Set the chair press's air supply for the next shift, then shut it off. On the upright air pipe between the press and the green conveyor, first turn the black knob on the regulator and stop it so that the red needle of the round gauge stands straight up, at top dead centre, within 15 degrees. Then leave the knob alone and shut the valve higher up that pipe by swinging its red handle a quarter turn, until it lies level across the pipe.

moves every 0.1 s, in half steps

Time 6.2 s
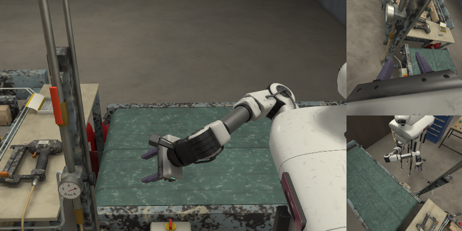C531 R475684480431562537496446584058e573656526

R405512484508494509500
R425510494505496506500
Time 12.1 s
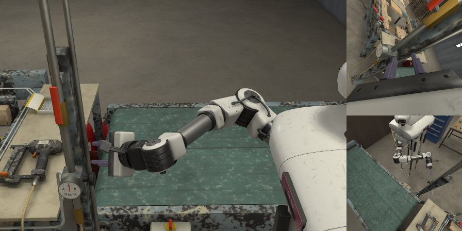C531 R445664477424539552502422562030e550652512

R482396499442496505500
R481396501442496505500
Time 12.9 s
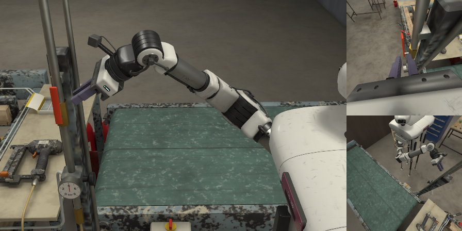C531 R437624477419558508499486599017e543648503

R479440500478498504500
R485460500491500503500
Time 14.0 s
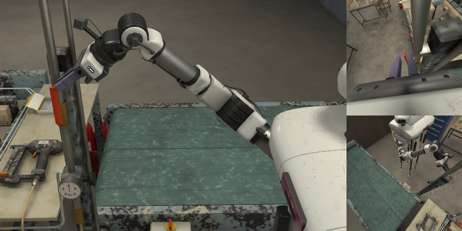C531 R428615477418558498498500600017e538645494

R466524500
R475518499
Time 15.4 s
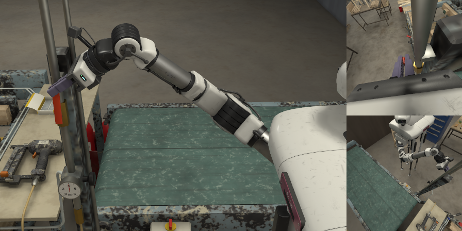C531 R423620478416554498499501600006e537648496

R559520497502498507500e536542567
R561530498500498506500e537546565
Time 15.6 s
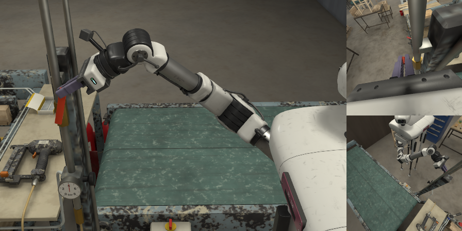C531 R428621478414551498499501600006e540651503

R557540498502498507500e538548562
R551548499502498507500e539548558
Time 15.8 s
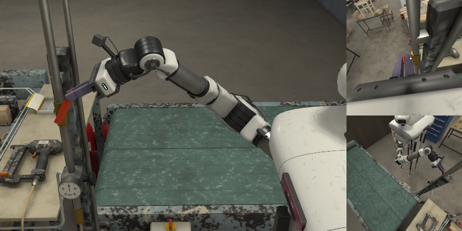C531 R435624478411545498498501600006e544656509

R544556499503500505500e533552550
R534564498501500504500e529554542
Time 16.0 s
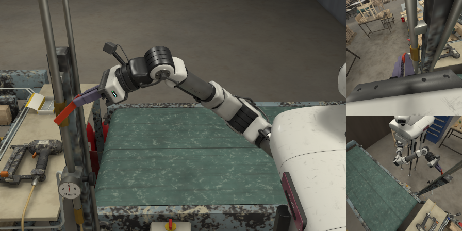C531 R439628478409542499499501600006e548661514

R525570499501498504500
R515574498502500507500
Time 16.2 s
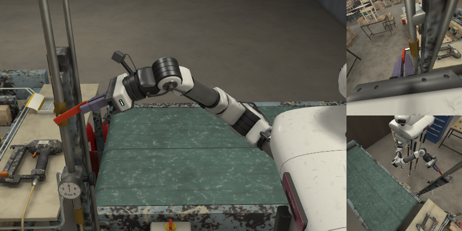C531 R441632478408539498498501600006e551667518

R507576498503500505500
R497574497501498502500
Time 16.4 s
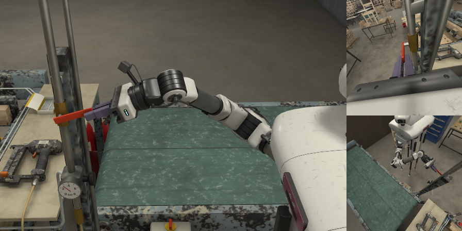C531 R443638478406534498499501600006e554673521

R489566497502498501500
R484558497
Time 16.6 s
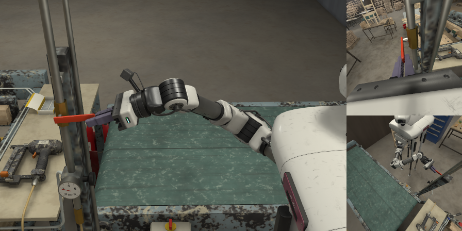C531 R444643478405532498498500600006e555677523

R482548497501500496516
hold
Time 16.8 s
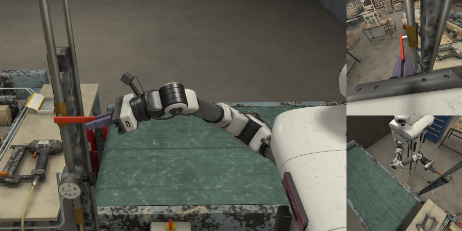C531 R443644478405532499499500600006e555679523

R484530497
hold
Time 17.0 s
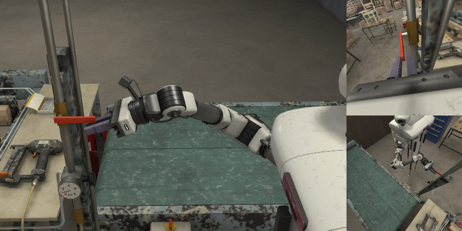C531 R441648478406534498498500600021e555680523

hold
hold
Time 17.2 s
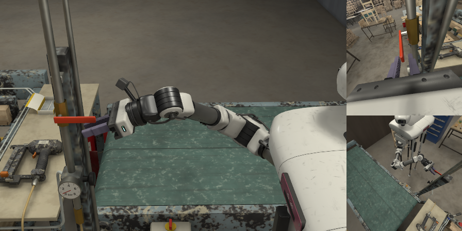C531 R441648478406534498498500600022e555680523

hold
hold
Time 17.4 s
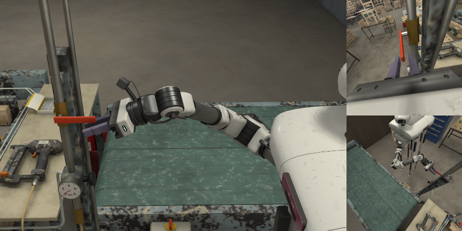C531 R441648478406534499498500600022e555680523

hold
hold
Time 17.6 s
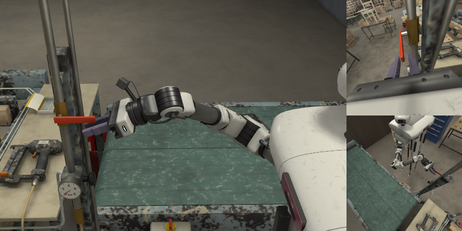C531 R441648478406534499498500600022e555680523

hold
R500500500
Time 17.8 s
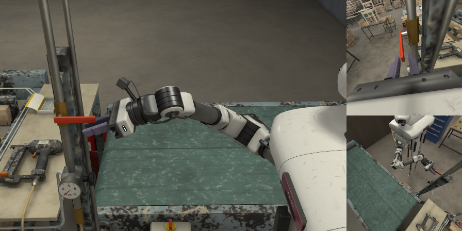C531 R441648478406534499498500600022e555679523

hold
hold
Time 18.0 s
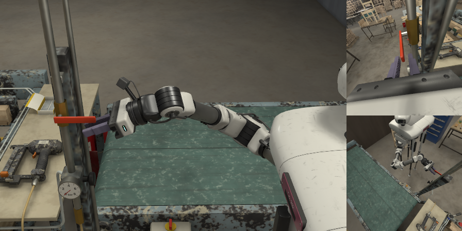C531 R441648478406534499498500600022e555679523

R523490501501500498540
R544478499499500496540
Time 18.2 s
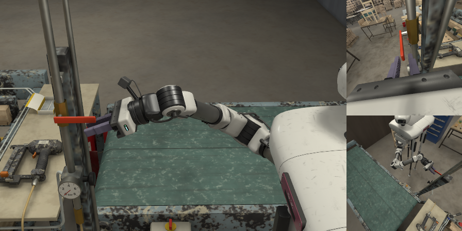C531 R444646478406535499498500600022e555679523

R564462496498500485540
R567456493500500471540
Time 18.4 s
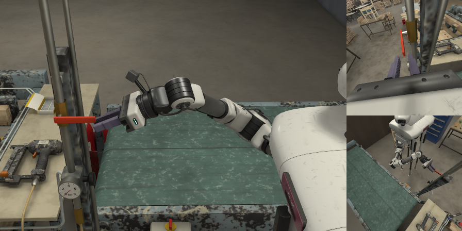C531 R450643477408540498498500600029e558676524

R564448488501500463540
R560444483501500461534e492408470
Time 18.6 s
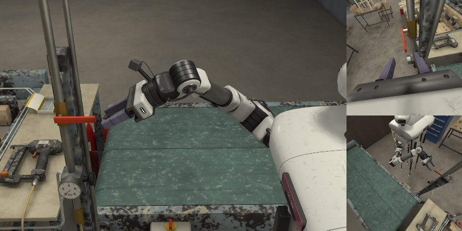C531 R457638476415552499498500600058e559667523

R548446481500500466500e487422467
R534454483499500475500e488438469
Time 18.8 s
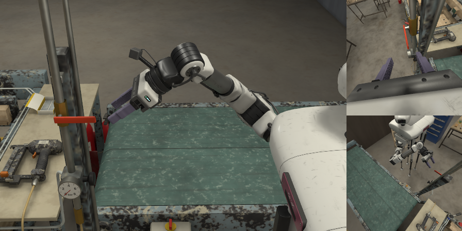C531 R461632474421561499498500600066e557659520

R519474491500500485500
hold
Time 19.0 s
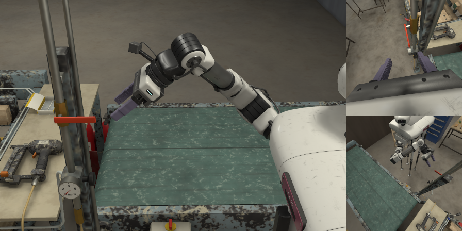C531 R463630473424565499498500600070e557654517

hold
R498500501
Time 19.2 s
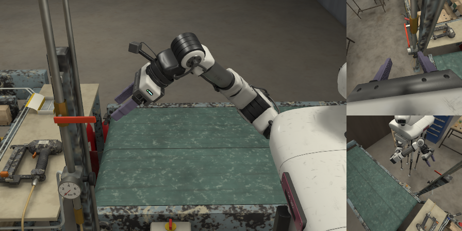C531 R463630473424565499498500600070e557654517

hold
hold
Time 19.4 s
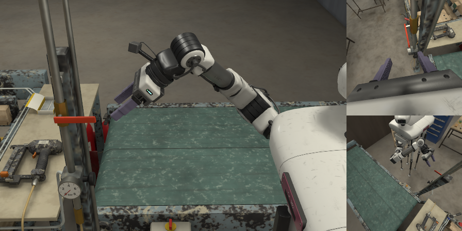C531 R463630473424565499498500600070e556654517

hold
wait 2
R500502500
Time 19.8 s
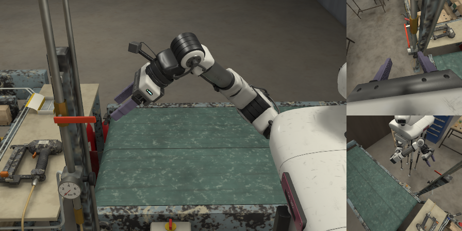C531 R463630473424564499498500600070e556654517

hold
hold
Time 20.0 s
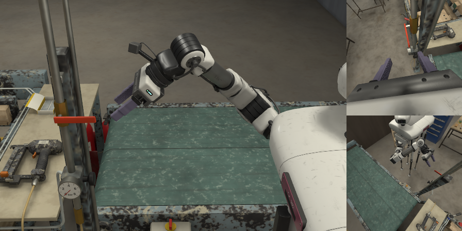C531 R463630473424564499498500600070e556654517

hold
hold
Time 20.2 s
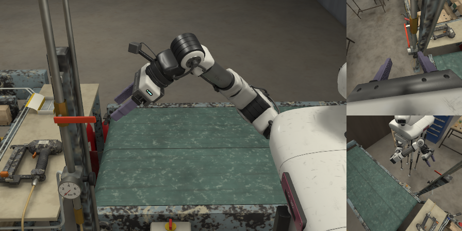C531 R463630473424564499498500600070e556654517

hold
hold
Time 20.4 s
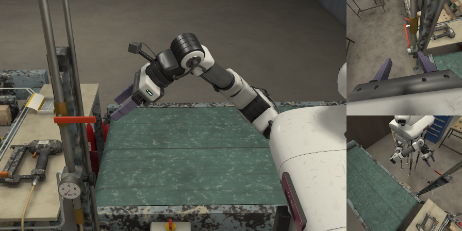C531 R463630473424564499498500600070e556654517

hold
hold
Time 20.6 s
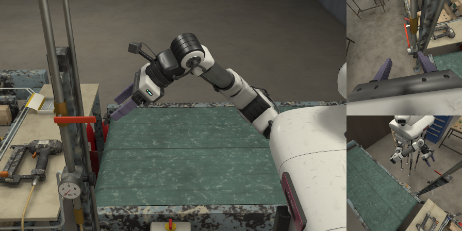C531 R463630473424564499498500600070e556654517

done
